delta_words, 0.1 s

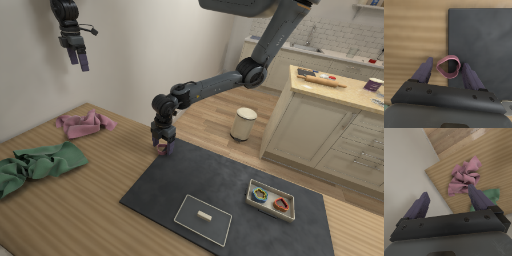R -469 308 795, 0 100 0, 76 0 -65, 94. L -64 543 559, 0 100 0, 82 0 -57, 71. Base. Camera 570, 7 60 80, 99 -12 0

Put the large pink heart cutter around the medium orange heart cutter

L right 0 close 40 B500500500
